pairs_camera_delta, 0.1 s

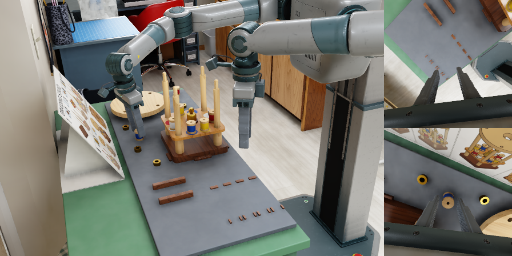R -191 8 1464, 16 83 54, -54 -38 75, 44. L 136 26 1059, 5 88 48, 22 -48 85, 45. Base. Camera 749, -5 -88 -48

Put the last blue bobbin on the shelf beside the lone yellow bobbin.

R: position x=+0 y=+4 z=+2 rotation rx=+0.0 ry=+0.0 rz=+0.1 | L: position x=+0 y=+0 z=+0 | base forward=+0 left=+0 turn_left=+0.0
